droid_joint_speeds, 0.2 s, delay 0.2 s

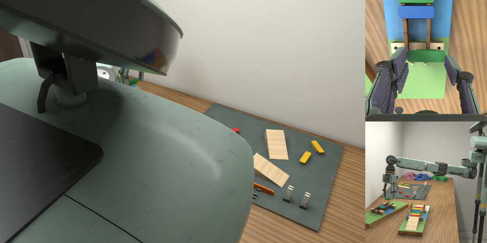R joints -55 100 87 38 93 95 130, 802 434 108, 5 13 -99, 92 -38 0, 57. Torso joints 618. Base. Camera -30 -227 693, 71 38 -60, 49 -87 2

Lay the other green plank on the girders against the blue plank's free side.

[0.01, -0.01, 0.00, -0.05, 0.00, 0.00, 0.03, 0.60, 0.000, 0.000, 0.029, 0.00]
